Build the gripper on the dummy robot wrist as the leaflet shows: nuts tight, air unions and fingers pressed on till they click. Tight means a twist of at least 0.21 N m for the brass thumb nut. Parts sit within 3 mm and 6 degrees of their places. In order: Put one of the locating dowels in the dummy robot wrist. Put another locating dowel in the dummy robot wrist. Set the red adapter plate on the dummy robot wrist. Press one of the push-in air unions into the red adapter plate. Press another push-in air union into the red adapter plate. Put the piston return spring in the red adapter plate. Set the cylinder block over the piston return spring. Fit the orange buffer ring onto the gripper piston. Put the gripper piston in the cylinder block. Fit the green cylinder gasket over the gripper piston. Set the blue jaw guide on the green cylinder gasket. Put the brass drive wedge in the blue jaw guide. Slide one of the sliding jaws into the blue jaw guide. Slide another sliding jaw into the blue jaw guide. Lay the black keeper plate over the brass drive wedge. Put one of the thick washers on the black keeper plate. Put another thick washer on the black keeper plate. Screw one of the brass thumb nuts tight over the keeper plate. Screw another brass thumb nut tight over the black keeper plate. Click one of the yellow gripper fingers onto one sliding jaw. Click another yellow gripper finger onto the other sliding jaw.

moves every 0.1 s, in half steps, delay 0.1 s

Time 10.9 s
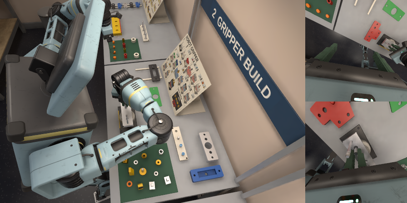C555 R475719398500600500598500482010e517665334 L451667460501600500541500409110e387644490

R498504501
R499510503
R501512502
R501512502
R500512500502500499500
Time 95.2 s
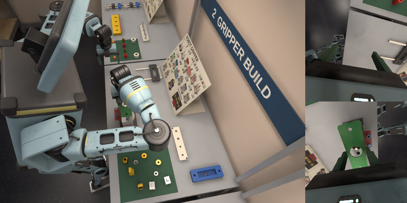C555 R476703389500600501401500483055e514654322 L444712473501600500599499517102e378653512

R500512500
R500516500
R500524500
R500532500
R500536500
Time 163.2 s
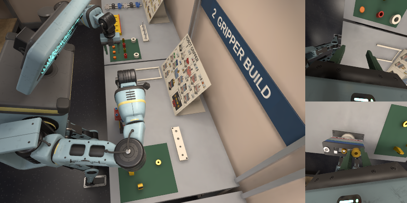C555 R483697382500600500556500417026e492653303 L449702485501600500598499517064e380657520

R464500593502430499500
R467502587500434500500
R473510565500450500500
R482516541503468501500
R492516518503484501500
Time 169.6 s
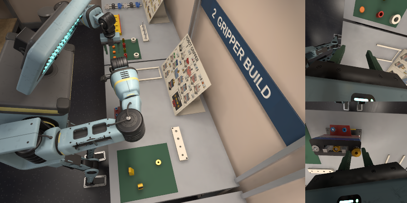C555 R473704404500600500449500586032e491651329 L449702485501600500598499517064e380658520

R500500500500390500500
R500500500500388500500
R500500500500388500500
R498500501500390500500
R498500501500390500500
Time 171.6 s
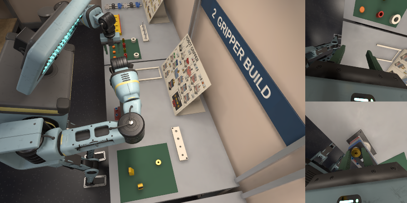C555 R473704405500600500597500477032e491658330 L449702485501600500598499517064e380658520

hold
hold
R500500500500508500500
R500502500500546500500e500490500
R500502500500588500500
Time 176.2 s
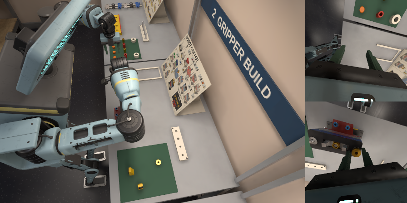C555 R473704404500600500432500574032e491652329 L449702485501600500598499517064e380657520

R500500500500388500500
R500500500500390500500
R500500500500390500500
R500500500500388500500
R498500501500388500500
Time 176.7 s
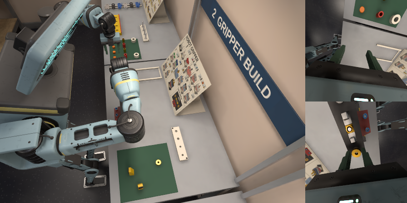C555 R473704404500600500402500478032e491654330 L449702485501600500598499517064e380657520

R498500501500390500500
R500500500500390500500
R502500499500390500500
R502500499498390501500
R500500500498388501500
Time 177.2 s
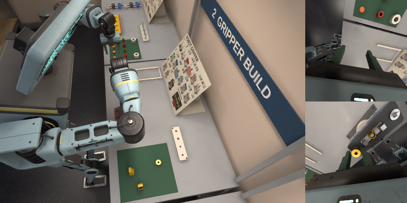C555 R473704404500600501469501405032e491656330 L449702485501600500598499517064e380657520

R499500503500388500500
R501500502500390500500
R500500500500390500500
R500500500500388500500
R499500498500388500500
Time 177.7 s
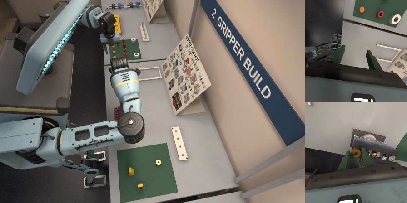C555 R473704405500600501567500426032e491657330 L449702485501600500598499517064e380657520

R500500500500398500500
R500502500500436500500
R500502500498476501468
R500500500
hold
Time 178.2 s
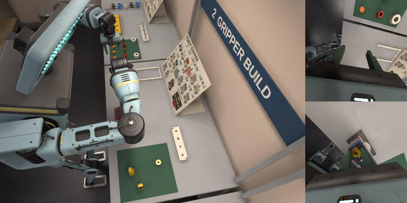C555 R473704405500600500597500478027e491658330 L449702485501600500598499517064e380657520

hold
R500500500500510500500
R500500500500548500500e501490497
R500500500500588500500
R500500500500606500500
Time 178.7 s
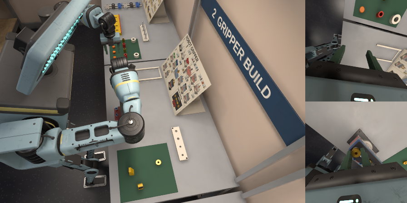C555 R473704405500600500589500454026e491657330 L449702485501600500599499517064e380657520

R500500500500610500500
R500500500499612498500
R500500500499612498500
R500500500499610498500
R500500500500610500500
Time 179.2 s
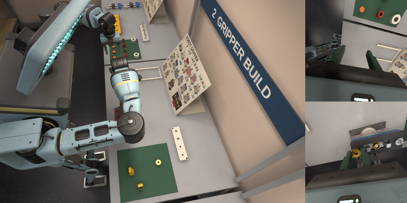C555 R473704405500600500506500400026e491656330 L449702485501600500599499517064e380658520

R500500500500610500500
R500500500500612500500
R500500500499612498500
R500500500499612498500e500488500
R500500500500610500500
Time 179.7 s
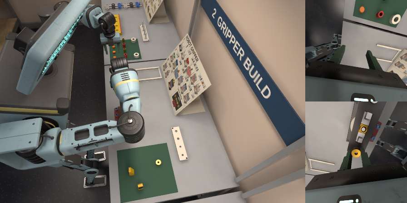C555 R473704404500600500417500444026e491655330 L449702485501600500598499517064e380658520

R500500500500610500500
R500500500500612500500
R500500500500612500500
R500500500500610500500
R502500499499610498500
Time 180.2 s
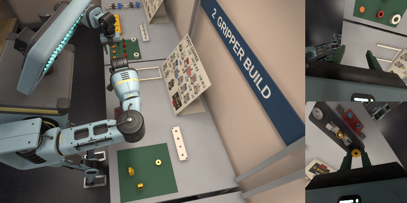C555 R473704405500600500410500544026e491653330 L449702485501600500598499517064e380658520

R502500499499612498500
R502500499499612498500e498486501
R502500499499612498500
R502500499499612498500
R502500499499610498500
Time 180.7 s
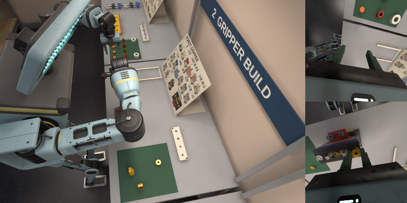C555 R473704405500600501493499600026e491651329 L449702485501600500598499517064e380658520

R502500499499610498500
R502500499499612498500
R502500499499604498500e497482502
R502500499500564500500
R502500499500524500514
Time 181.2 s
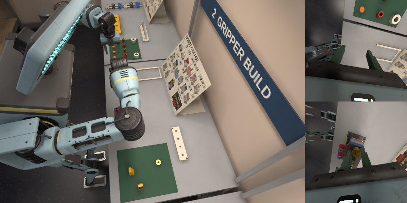C555 R473705405500600501579499562026e490648329 L449702485502600500598499517064e380657520

R502500499500504500506
hold
hold
hold
hold
R500500500500454500500
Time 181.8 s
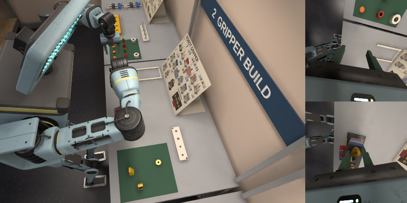C555 R473704405500600501581499558032e490648329 L449702485501600500599499517064e380657520

R500500500500408500500
R500500500500390500500
R500500500500388500500
R500500500499388498500
R500500500500390500500
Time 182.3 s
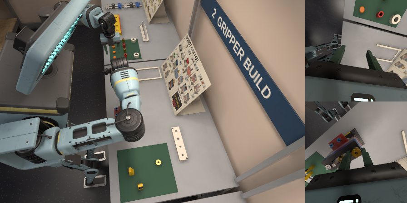C555 R473704404500600501509499600032e491650329 L449702485501600500599499517064e380657520

R498500501500390500500
R500500500500388500500
R500500500500388500500
R500500500500390500500
R500500500500390500500
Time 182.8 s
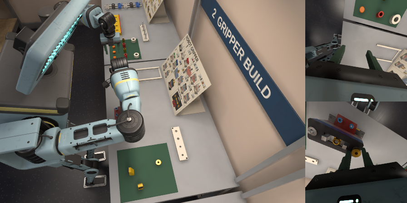C555 R473704404500600500418500558032e491652329 L449702485501600500598499517064e380657520

R500500500500388500500
R500500500500388500500
R500500500500390500500
R500500500500390500500
R500500500500388500500
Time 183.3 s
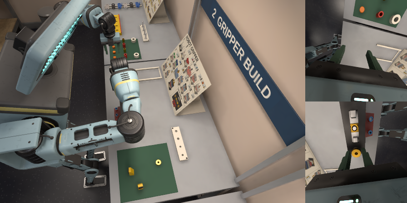C555 R473704404500600500409500459032e491654329 L449702485501600500598499517064e380657520

R500500500500388500500
R500500500500390500500
R500500500498390501500
R500500500498390501500
R501500502500388500500
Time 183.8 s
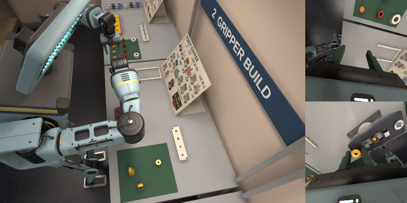C555 R473704404500600500490500401032e491656330 L449702485501600500598499517064e380657520

R501500502500388500500
R500500500500390500500
R500500500500390500500
R500500500500390500500
R500500500500396500500
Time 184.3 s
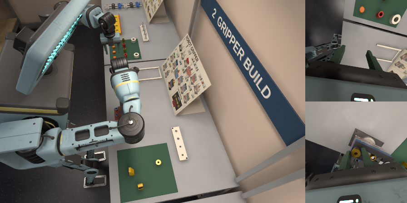C555 R473704405500600500581500441032e491657330 L449702485501600500598499517064e380657520

R500500500500434500500
R500500500500476500468
hold
hold
hold
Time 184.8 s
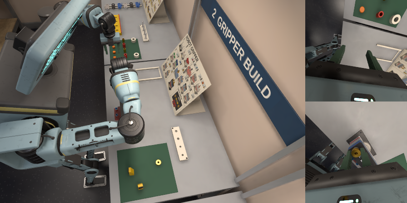C555 R473704405500600501597500478027e491658330 L449702485501600500598499517064e380657520

R500500500500510500500
R500500500500548500500
R500502500500588500500
R500502500500606500500e500490500
R500502500500610500500
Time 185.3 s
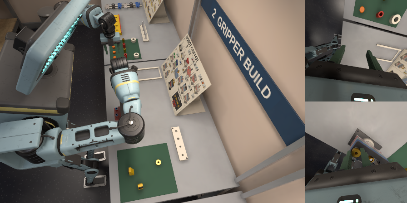C555 R473704405500600501578500437026e491658330 L449702485501600500598499517064e380657520

R500502500500612500500
R500502500500612500500
R500502500500610500500
R500502500500610500500
R500502500500610500500
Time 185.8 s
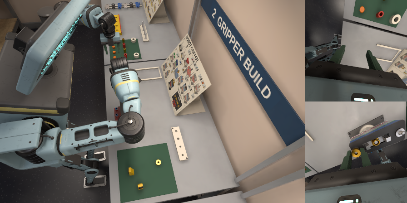C555 R473704405500600500485501401026e491656330 L449702485501600500599499517064e380657520

R500502500500612500500
R500502500500612500500
R500502500500610500500e500488500
R500502500500610500500
R501502502500612500500
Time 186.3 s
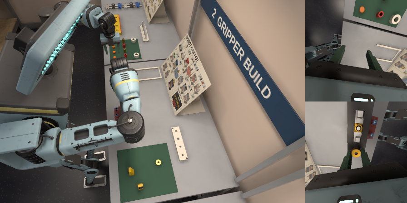C555 R473705404500600500407500463026e491654330 L449702485501600500598499517064e380657520

R501502502500612500500
R501502502500612500500
R501502502500610500500
R501502502500610500500
R503502501500612500500
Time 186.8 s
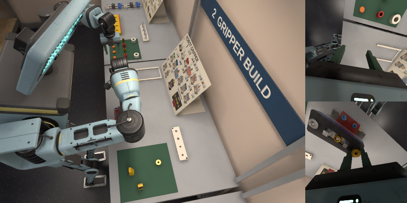C555 R473705404500600500421500561026e491653330 L449702485501600500598499517064e380658520

R503502501500612500500
R503502501500612500500
R503502501499610498500e498486501
R503502501499610498500
R502502499500612500500
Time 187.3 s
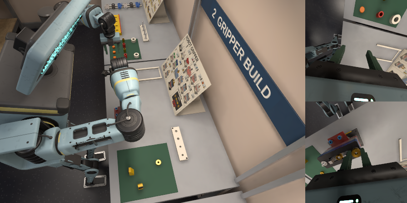C555 R473705405500600500513500599026e491651330 L449702485501600500598499517064e380658520

R502502499500612500500
R502502499499604498500
R502502499499566498500
R502502499500524500515
R502502499500504500506
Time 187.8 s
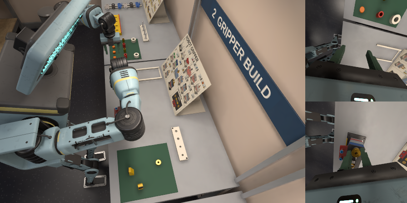C555 R473705405500600500581500558027e490649330 L449702485501600500598499517064e380658520

hold
hold
hold
hold
R500500500500452500500
R500500500500406500500
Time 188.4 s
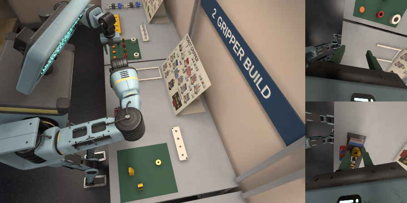C555 R473705405500600500579500561032e491649329 L449702485501600500599499517064e380658520

R500500500500390500500
R500500500500390500500
R500500500500390500500
R500500500500388500500
R500500500500388500500
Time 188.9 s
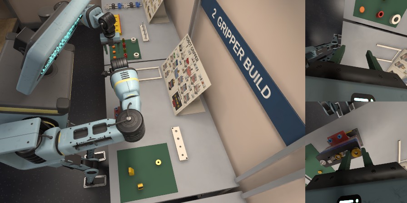C555 R473705405500600500488500599032e491651329 L449702485501600500598499517064e380658520

R500500500500390500500
R500500500500390500500
R500500500500390500500
R500500500500388500500
R500500500500388500500
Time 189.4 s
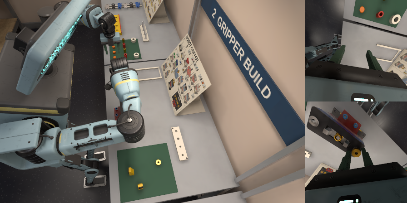C555 R473705404500600500408500540032e491654330 L449702485501600500598499517064e380658520

R500500500500390500500
R500500500500390500500
R500500500500388500500
R500500500500388500500
R500500500500390500500
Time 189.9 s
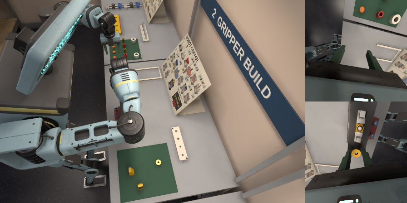C555 R473705404500600501420501440032e491655330 L449702485501600500598499517064e380658520

R500502500498390501500
R500500500498390501500
R500500500500388500500e500496500
R500500500500388500500
R500500500500390500500
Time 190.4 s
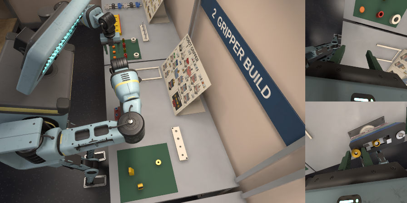C555 R473705404500600500511500401032e491656330 L449702485501600500599499517064e380658520

R500500500500390500500
R500500500500390500500
R500500500500388500500
R500500500500396500500
R500500500500436500500
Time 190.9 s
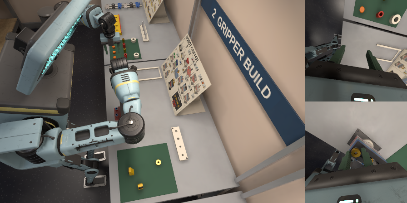C555 R473705404500600501591500459032e491657330 L449702485501600500598499517064e380658520

R500500500500478500468
hold
hold
hold
R500500500500508500500
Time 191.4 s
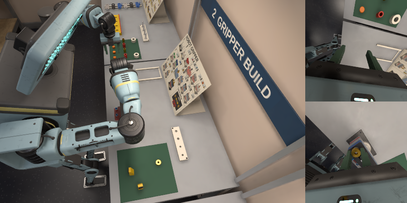C555 R473705404500600501597500477027e491657330 L449702485501600500598499517064e380658520

R500500500500546500500
R500500500500588500500
R500500500500606500500
R500500500500610500500
R500500500500612500500
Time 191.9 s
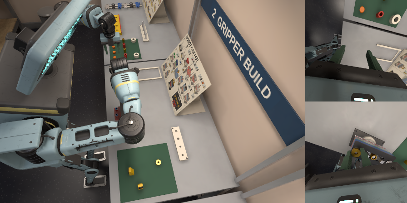C555 R473705404500600501564500423027e491657330 L449702485501600500598499517064e380658520

R500500500500612500500e500490500
R500500500500610500500
R500500500500610500500
R502500499500610500500
R502500499500612500500
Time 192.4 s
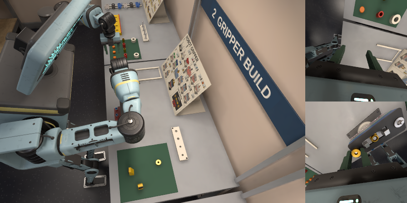C555 R473705405500600500466500406027e491656330 L449702485501600500599499517064e380658520

R502500499500612500500
R502500499500612500500
R500500500500612500500
R502500499500610500500
R502500499500610500500e499488498
